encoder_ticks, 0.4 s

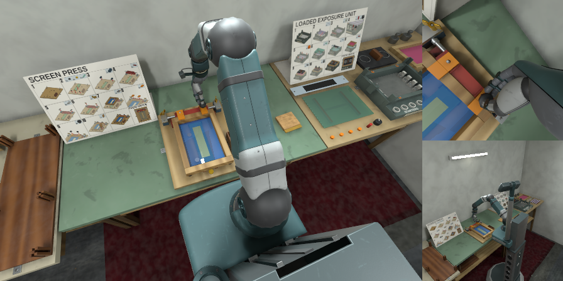R joints 4 47 85 48 -6, 587 -22 72, -61 -2 -80, 79 3 -61, 13, tips 15 34 123, 24 61 125, 7 64 126. Torso joints 695. Base. Camera 3 150 766, 47 -18 -87, -35 -94 0
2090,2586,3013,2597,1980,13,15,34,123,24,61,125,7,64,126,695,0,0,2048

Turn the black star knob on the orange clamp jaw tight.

2128,2542,3098,2554,2564,0,15,34,123,23,59,125,7,58,124,695,0,0,2048
